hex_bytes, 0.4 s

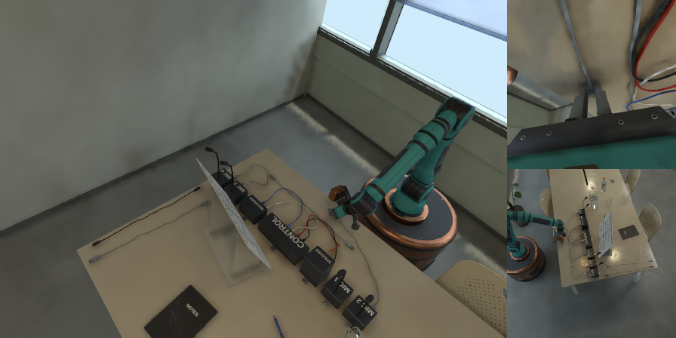R 455 1163 898, -25 87 43, -87 0 -50, 15. Base. Camera 1929, 5 71 71, 100 -7 0

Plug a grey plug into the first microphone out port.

7BC80555774C7FE6B2FFF800800800
